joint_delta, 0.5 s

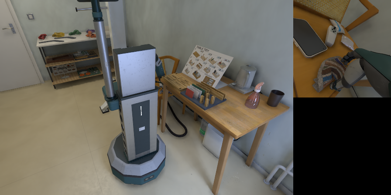R joints 57 84 67 -8 0, 431 -543 478, 0 0 -100, 55 -84 0, 75, tips 15 2 124, 21 92 125, 4 92 125. Torso joints 499. Base. Camera -982 318 1475, 76 -33 -56, -41 -91 -2

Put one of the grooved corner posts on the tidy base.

R500411582507500501t500500500i500500500m500501500 B500500500
